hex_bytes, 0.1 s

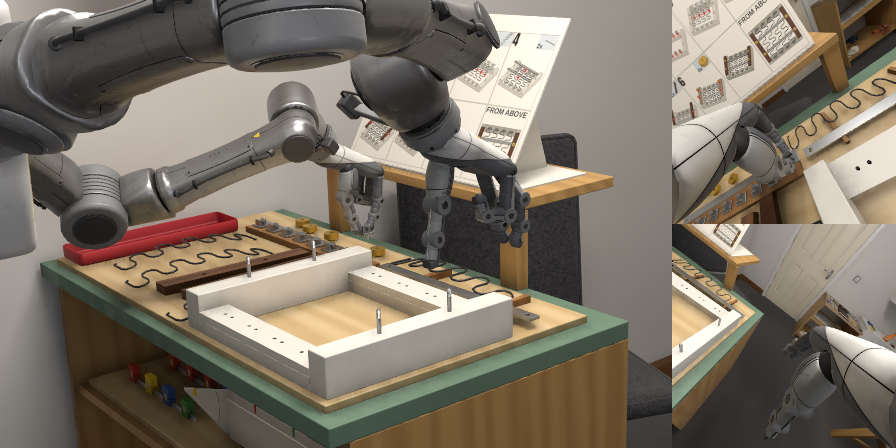R 130 356 1187, 0 100 0, 81 0 58, 104, tips 9 -10 133, 26 112 135, 7 113 135, -11 43 72. L 21 489 1779, 3 100 2, -80 4 -60, 2, tips 16 -37 134, 17 -64 135, 7 -48 69, -11 -45 60. Base. Camera 592, -1 26 96, 100 5 0

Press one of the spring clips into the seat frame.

80080080080080080000080080080080080080080080080080080080090B88880F800800800FFF800800800800800800800800800800800800800800800
